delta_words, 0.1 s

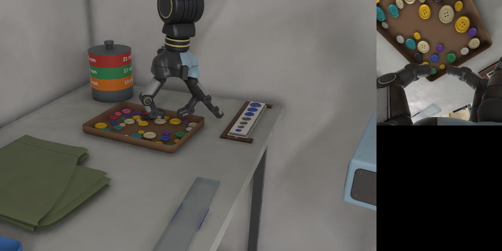R -42 412 958, -9 100 1, 92 8 38, 29, tips 0 -28 158, 30 124 158, 0 25 160, -30 122 159. Base. Camera 479, 0 42 91, 100 0 0

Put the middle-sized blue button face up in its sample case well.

R left 13 down 14 near 9 tipnear 1 cw 6 tipright 4 open 1t500500500i500501499m500500500r500503497
